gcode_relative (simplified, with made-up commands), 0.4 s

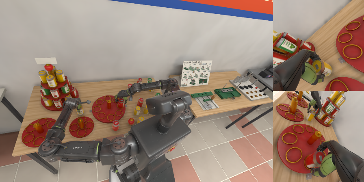R 474 -19 85, 0 0 -100, 69 73 0, 63, tips 15 8 124, 24 85 125, 7 86 125, -10 41 65, -21 39 59. L 558 315 67, -1 0 -100, -97 26 1, 45, tips 15 -16 124, 24 -77 125, 6 -76 125, -10 -42 58, -22 -41 53. Base. Camera -124 352 972, 53 -46 -71, -50 -85 17

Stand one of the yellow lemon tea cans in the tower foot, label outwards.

T1 G91 G1 X-3.4 Y-8.2 Z43.2 A0.0 B0.0 C-0.2 S63.6
T1 M100 (ring) 0.2 0.1 0.9
T2 G91 G1 X-0.2 Y-0.9 Z8.5 A0.0 B-0.2 C-0.8 S30.7
